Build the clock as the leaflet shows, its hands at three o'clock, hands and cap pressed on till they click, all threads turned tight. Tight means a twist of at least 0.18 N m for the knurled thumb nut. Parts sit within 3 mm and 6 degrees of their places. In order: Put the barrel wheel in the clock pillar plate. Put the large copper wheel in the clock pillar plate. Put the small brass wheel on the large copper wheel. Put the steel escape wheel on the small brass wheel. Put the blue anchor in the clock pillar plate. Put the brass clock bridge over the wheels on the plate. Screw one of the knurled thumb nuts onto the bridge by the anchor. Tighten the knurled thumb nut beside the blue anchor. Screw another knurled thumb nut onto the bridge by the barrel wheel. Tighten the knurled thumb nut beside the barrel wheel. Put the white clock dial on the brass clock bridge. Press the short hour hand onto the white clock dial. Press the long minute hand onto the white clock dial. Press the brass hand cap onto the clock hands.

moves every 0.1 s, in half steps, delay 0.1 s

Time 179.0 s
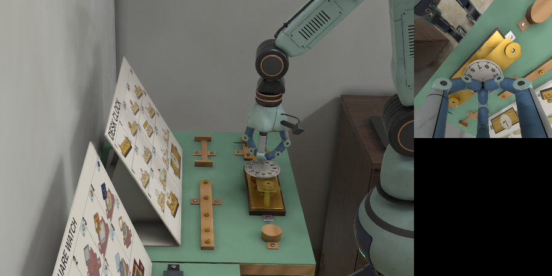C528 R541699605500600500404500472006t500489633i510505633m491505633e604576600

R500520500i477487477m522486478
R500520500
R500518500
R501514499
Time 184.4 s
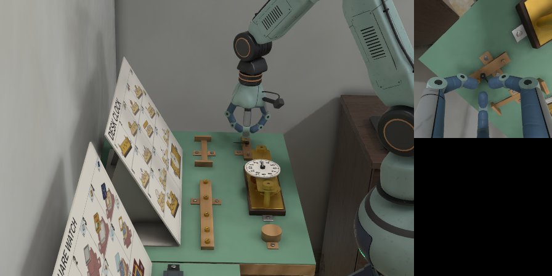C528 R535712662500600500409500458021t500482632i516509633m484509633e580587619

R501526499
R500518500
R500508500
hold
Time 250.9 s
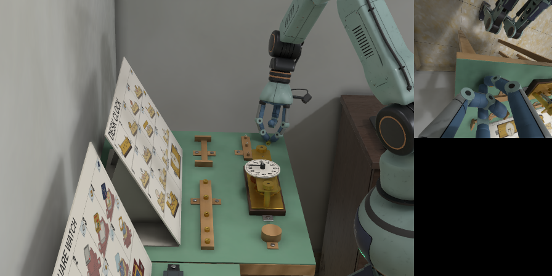C528 R553718674490594467473465410017t500528602i509505647m491505647e581594641

Rm503498499
Rt500499500i498499499m502499499
Rt500500499
Rt500500498
hold
Rt500500498
Rt500501498
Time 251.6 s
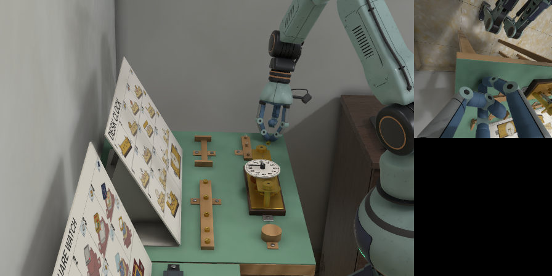C528 R553718674490594467473465410012t500527600i507503646m493503646e581594641

Rt500501499
hold
Rt500499500
hold
R503500500
R507500498t500500499
R510500498
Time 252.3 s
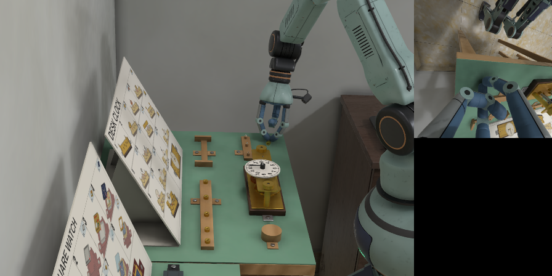C528 R553718674490594467473465410012t500527599i507503646m493503646e581594641

R511500497t500500498
R511498497t500500499
R508498497t500500501
hold
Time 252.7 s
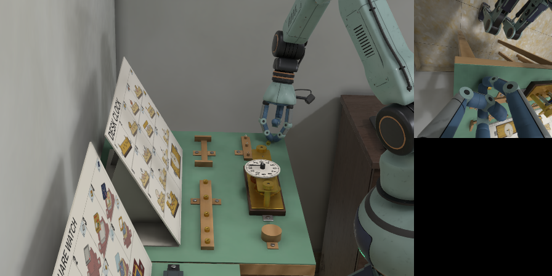C528 R556718673490594467473465410012t500527597i507503646m493503646e582594640

hold
Rt500500499
hold
R494502500
R489502503
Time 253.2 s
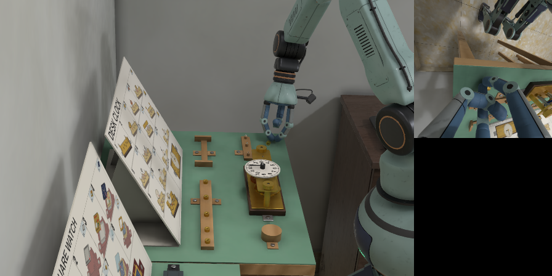C528 R556718673490594467473465410012t500527598i507503646m493503646e582593640

R487502502t500500499
R487500502
R492500500t500500501
R496500496
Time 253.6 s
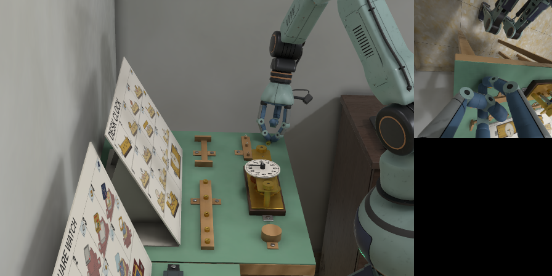C528 R554718673490594467473465410012t500527597i507503646m493503646e581594640

R498500493
hold
R498498496t500500499
Rt500499499
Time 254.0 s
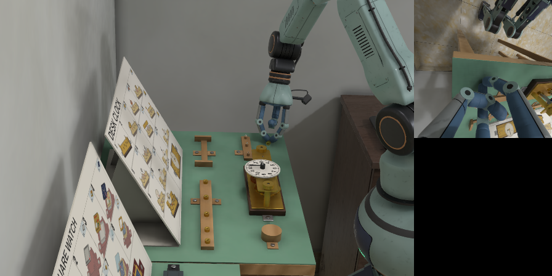C528 R553718673490594467473465410012t500527599i507503646m493503646e581594640

R498498496
R498498496t500500499
R498498496
R500498497
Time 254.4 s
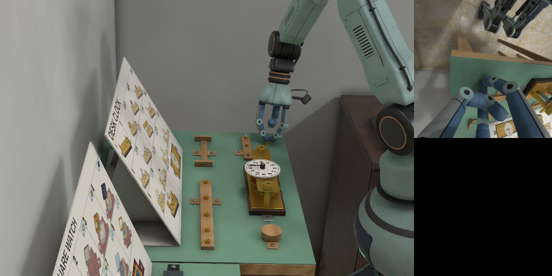C528 R553718672490594467473466410012t500526597i507503646m493503646e581594639

R500498497t500500501
R500498494
R500498494t500501502
R498496496t500501501
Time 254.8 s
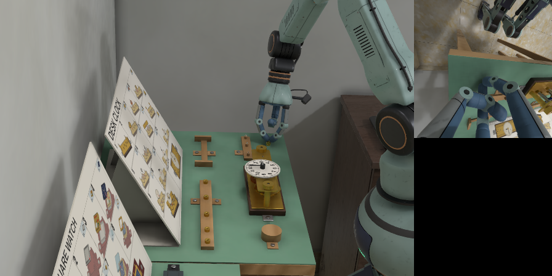C528 R552717671490594467473465410012t500527598i507503646m493503646e581593638

Rt500500499
R498498496t500499500
R498498496t500499500
R498496496t500499499
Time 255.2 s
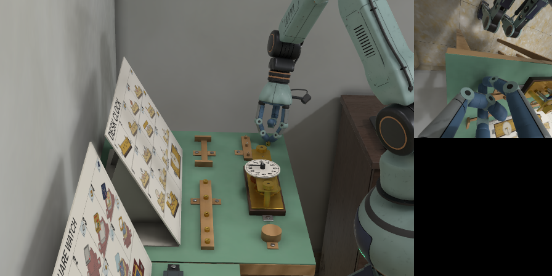C528 R552717670490594467473465410012t500527598i507503646m493503646e581593638

R500490494
R498486493t500500499
R497488489t500501500
R496490486t500501501
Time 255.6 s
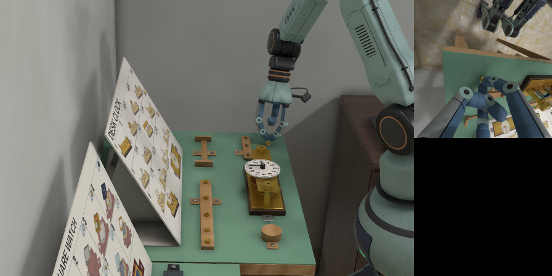C528 R552715669490594467473466410012t500526597i507503646m493503646e582592636

R495490485t500501502
R495492485t500501502
R497494489
Rt500499499
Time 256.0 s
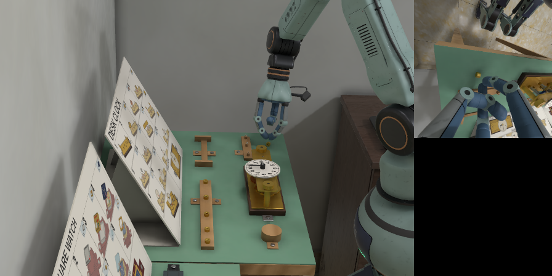C528 R551713666490594467473466410012t500527599i507503646m493503646e583590633

R500500500t500499500
Rt500499500
Rt500500499
R502504504500496500500
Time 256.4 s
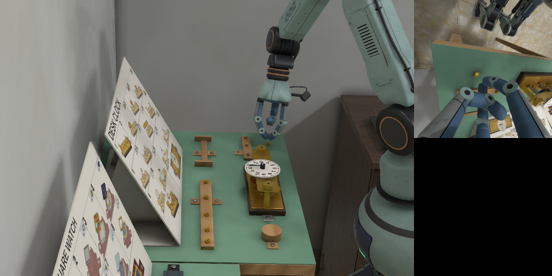C528 R551713665490594467473465410012t500527599i507503646m493503646e583590632

R503510508500490500500
R503512511500488500500
R502512510500490500500t500500501
R500508506
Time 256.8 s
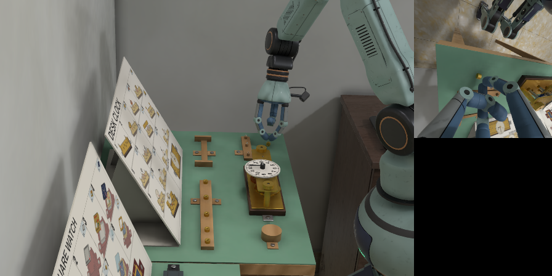C528 R551714667492594466478465409012t500527597i507503646m493503646e582591634

R501504501
R500504500t500500499
R500506500t500499499
hold
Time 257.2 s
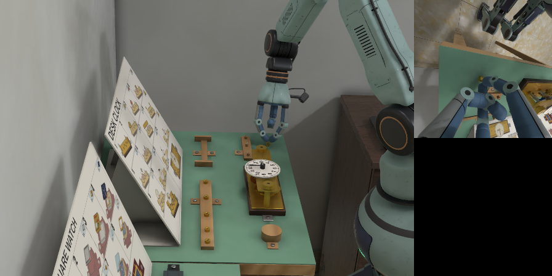C528 R551716667493594466480465408012t500527598i507503646m493503646e581592636

R500504500t500500499
hold
hold
Rt500500501
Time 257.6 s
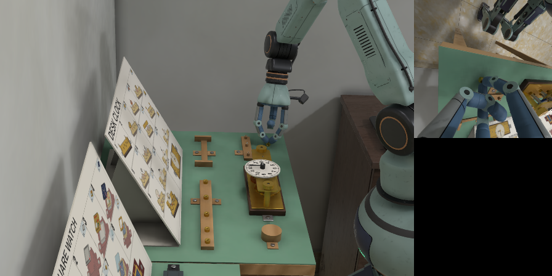C528 R551717667493594466480465408012t500527597i507503646m493503646e581592636

hold
Rt500501502
R500500497t500501501
Rt500500499
R498500496t500499500
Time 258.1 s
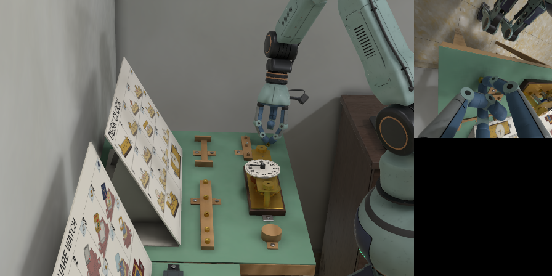C528 R551717667493594466480465408012t500527599i507503646m493503646e581592636

R498500496t500499500
R498500496t500500499
R500500497
hold
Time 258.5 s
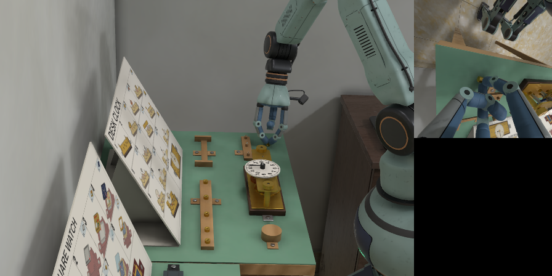C528 R551716666493594466480465408012t500526598i507503646m493503646e581592636

Rt500500501
hold
Rt500501502
hold
R502500504t500499499
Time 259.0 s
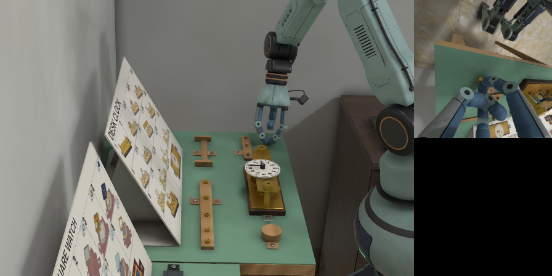C528 R551716666493594466480465408012t500527599i507503646m493503646e581592635

R502500510t500499500
Rt500499500
Rt500500499
R500502500
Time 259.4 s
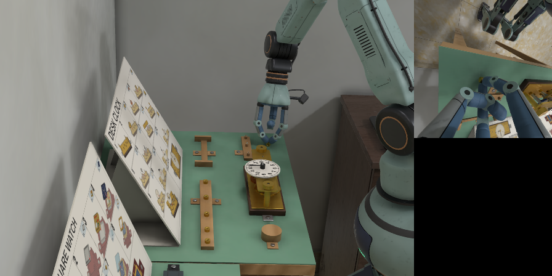C528 R551717667493594466480465408012t500527599i507503646m493503646e581592636

hold
R500500497
R498500496t500501501
R498500496t500501502
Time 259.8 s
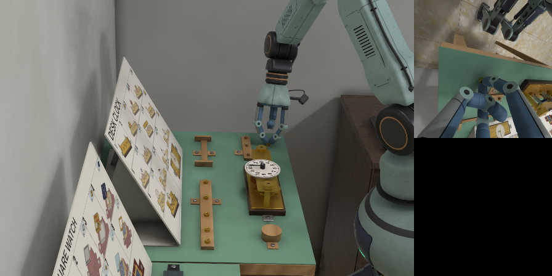C528 R551717667493594466480465408012t500527597i507503646m493503646e581592636

R500500497t500501502
R500500497t500500501
R498500496t500499500
Rt500499500
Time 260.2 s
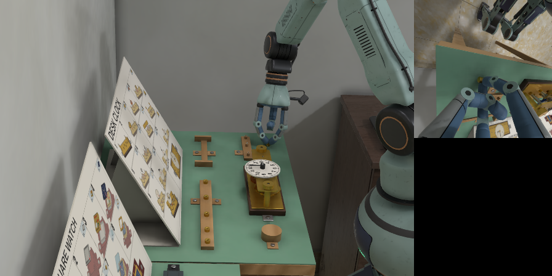C528 R551717666493594466480465408013t500528599i507503646m493503646e580592636

Rt500499500
Rt500500499
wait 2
R500500503
R499500507
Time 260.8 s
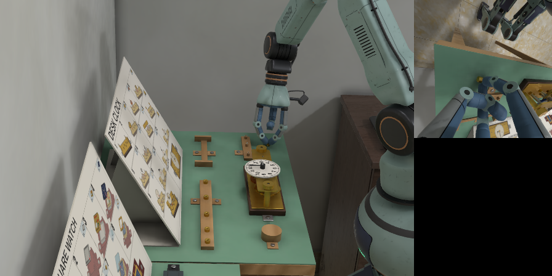C528 R551717666493594466480465408012t500527598i507503646m493503646e580592635

R499500507t500501501
hold
R500502500t500499499
Rt500499500
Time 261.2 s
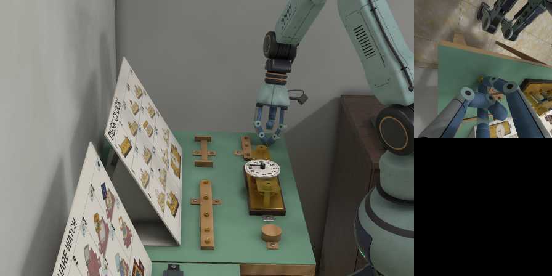C528 R551717667493594466480465408013t500528599i507503646m493503646e580593636

R500502497
Rt500500499
R498500496
R498500496t500500499
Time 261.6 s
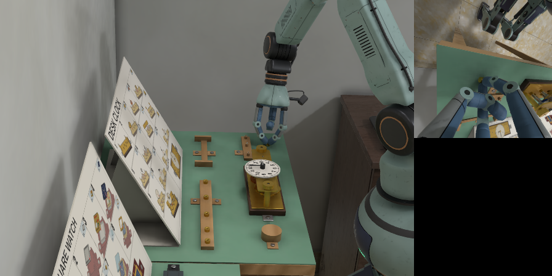C528 R551717667493594466480465408012t500527598i507503646m493503646e580593636

hold
R500502497t500500501
Rt500501502
Rt500500501
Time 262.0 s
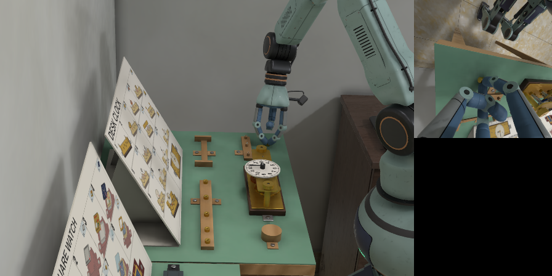C528 R551717666493594466480465408012t500527598i507503646m493503646e580592636

Rt500499499
R500500500t500499500
Rt500499499
R499500499
R498500496
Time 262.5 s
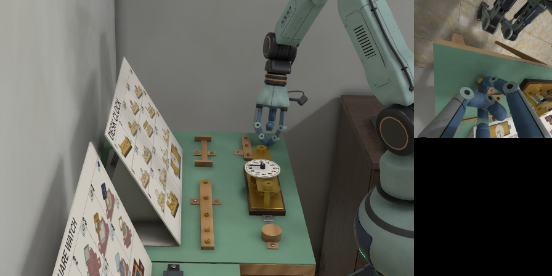C528 R551717666493594466480465408012t500526598i507503646m493503646e580592636

Rt500501499
R500500497t500501500
R500500497t500501501
R498500496t500501502
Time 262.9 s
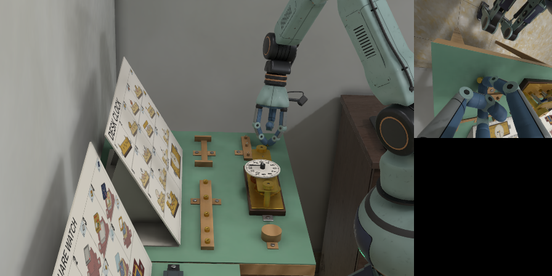C528 R551717665493594466480465408012t500527597i507503646m493503646e580592635

Rt500501502
Rt500500501
Rt500499500
Rt500499500
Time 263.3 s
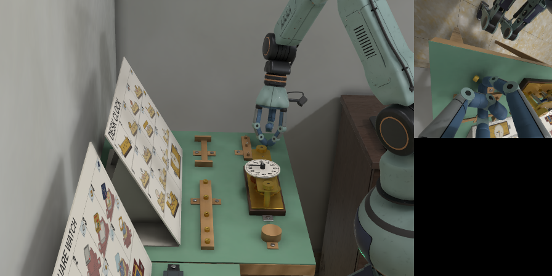C528 R550717665493594466480465408013t500528599i507503646m493503646e580592635

Rt500499500
R500496500t500500499
R501492499
R500492497t500500499
R500492500
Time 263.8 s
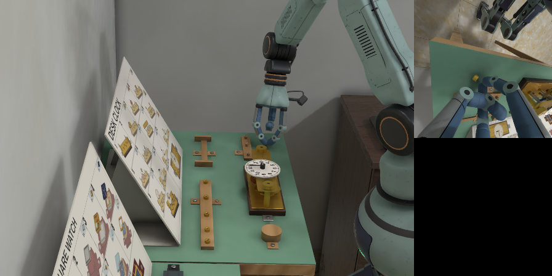C528 R550716665493594466480465408012t500527598i507503646m493503646e581592634

R500494508
R504498517t500501501
R505500518
R505500518t500500499
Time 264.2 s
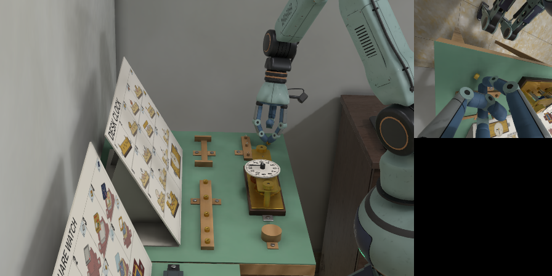C528 R551715666493594466480465408012t500527598i507503646m493503646e581592635

R504500520t500499500
R505500518
R503504511t500499499
R500506506
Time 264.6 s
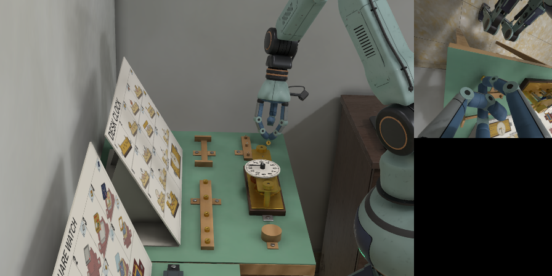C528 R552715670493594466480465408012t500527598i507503646m493503646e581593637

R500508503t500500499
R501508501
R501504499t500501501
R498502496t500501502
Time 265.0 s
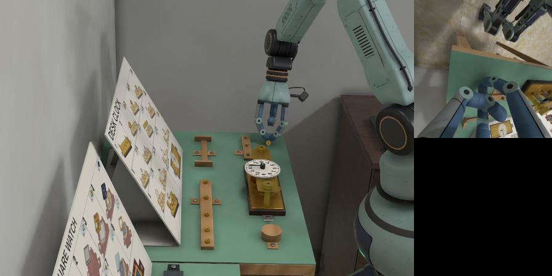C528 R552717671493594466480465408012t500526597i507503646m493503646e581594638

R497500495t500501502
R498500496
R498500496t500499499
R498500496t500499500
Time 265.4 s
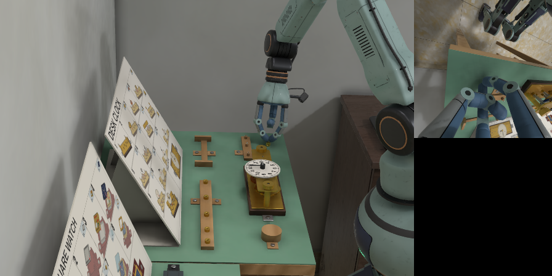C528 R552717670493594466480465408012t500527599i507503646m493503646e580593638

R500500494t500499500
R500500494t500500499
R498496496
R500494497
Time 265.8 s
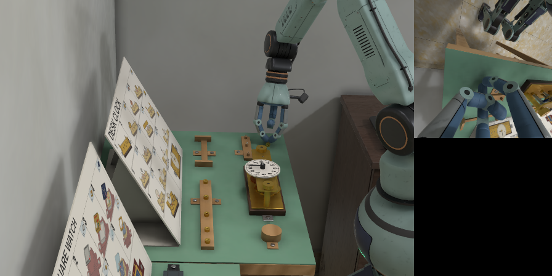C528 R552717669493594466480466408012t500527599i507503646m493503646e580593637

R500492497
R500492497t500500501
R497496492t500501502
R496498486t500500501
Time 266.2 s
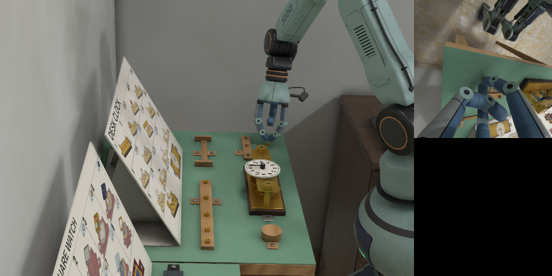C528 R551715669493594466480466408012t500527598i507503646m493503646e581592636

R496498483t500499499
R496498483t500499500
R497500489t500499499
Rt500500498
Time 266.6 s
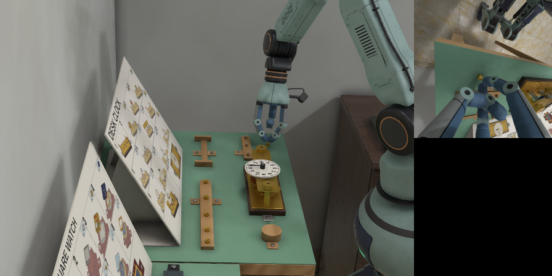C528 R551715665493594466480466408012t500526598i507503646m493503646e581591634

R500500500t500500498
Rt500501500
hold
R500502503t500501501
R500504506t500501502
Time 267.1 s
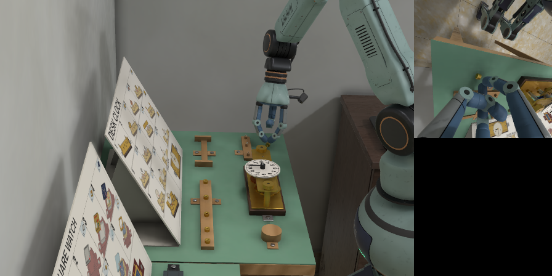C528 R550715665493594466480466408012t500527597i507503646m493503646e581591634

R502504507
R502506507t500500501
R502508504t500499500
R501508501t500499500
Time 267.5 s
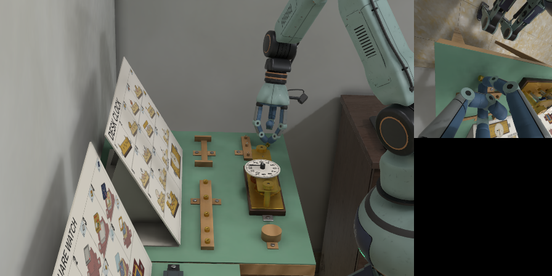C528 R551716666493594466480465408013t500528599i507503646m493503646e581592635

R500506500
Rt500499499
R500502500t500500499
R500502500t500500499i498500499m502500499
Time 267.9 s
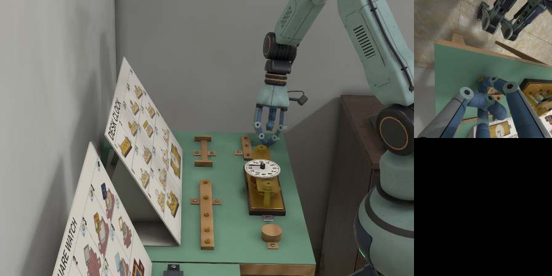C528 R551717666493594466480465408012t500526598i507503646m494503646e580592636

R499502499i496499499m503499499
R498500496
R500500494t500501502
R498500496t500501500m503500498
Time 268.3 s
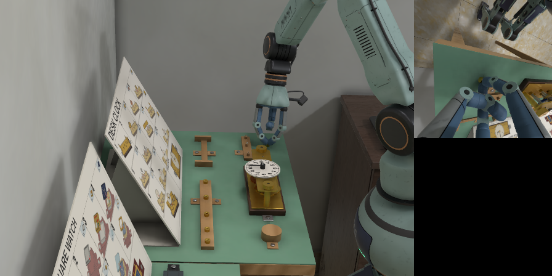C528 R551717666493594466480465408011t500527598i506503646m494503646e580592636

R498500496t500500499
Rt500499500
R500502500t500499500m501500499
Rt500499499m501500500
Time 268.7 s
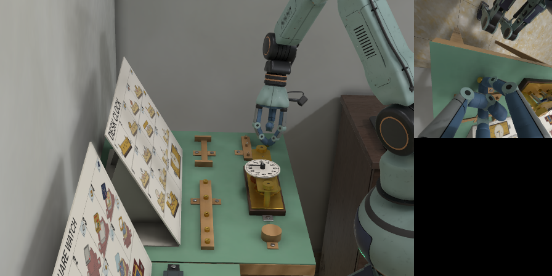C528 R550717665493594466480465408010t500527598i505503646m495503645e580592635

Rt500500499i497499499m500500501
hold
Ri497499498m501499500
R499500499t500501501
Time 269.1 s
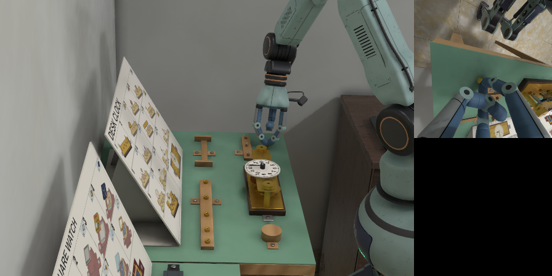C528 R551717665493594466480465408010t500527597i505503646m494504646e580592635

R498502496t500501502i497499499m502498499
R498502496t500501502m502499499
Rt500500501m502500499
R500500497t500499500
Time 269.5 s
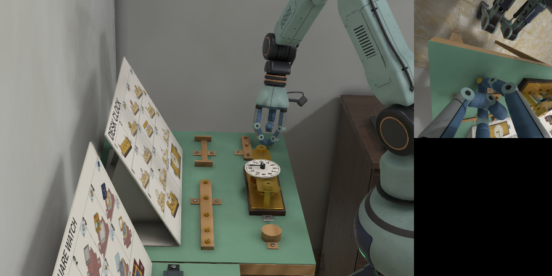C528 R550717664493594466480465408011t500528600i504503646m493503646e580592635

Rt500499500
Rt500499500m501500499
Rt500500499
hold
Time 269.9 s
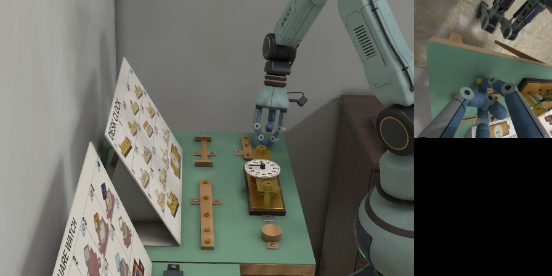C528 R550717664493594466480465408010t500527599i504503646m493503646e580592635

Rt500500498
R499502499t500500499
Rt500500501
R500500497
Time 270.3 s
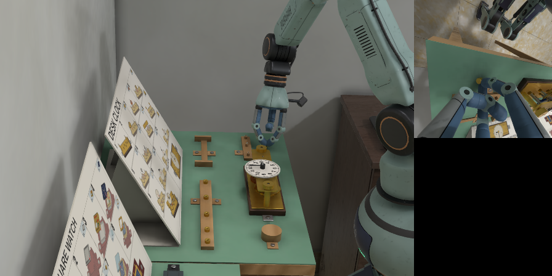C528 R550717664493594466480465408010t500527597i503503646m493503646e580592635

R500500497
Rt500500499
R500502497t500499499
hold
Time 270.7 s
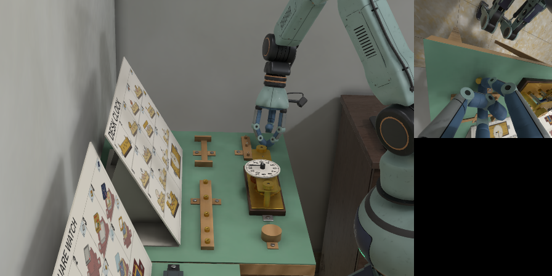C528 R550717663493594466480465408011t500527598i504502646m492503646e580592634

R499500499t500500499
hold
hold
Rt500501500
